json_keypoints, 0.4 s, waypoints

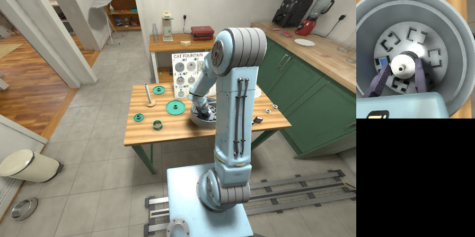R 467 -72 911, 1 -50 -87, -100 -1 0, 55. Base. Camera 14 175 1491, 60 -7 -80, -12 -99 0
{"arm": {"points": [465.7, -11.6, 1014.4, 504.1, -71.2, 910.7, 429.1, -72.2, 910.5]}, "base": [0.0, 0.0, 0.000]}

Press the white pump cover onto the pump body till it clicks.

{"arm": {"points": [466.4, -10.2, 1017.4, 504.6, -70.0, 913.7, 429.7, -70.7, 913.5]}}
